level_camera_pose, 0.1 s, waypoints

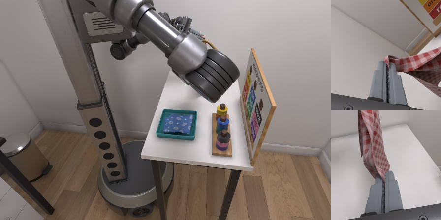R 134 459 859, 39 55 74, 92 -18 -35, 2. L 160 359 1020, 91 40 -14, -42 83 -36, 2. Base. Camera 1451, -4 63 77, 100 6 0
R533615465539555574592482465002 L540590505591540486458583464002 B500500500

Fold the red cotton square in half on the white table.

R530611463534562570594481471000 L536593507591539485458585468002
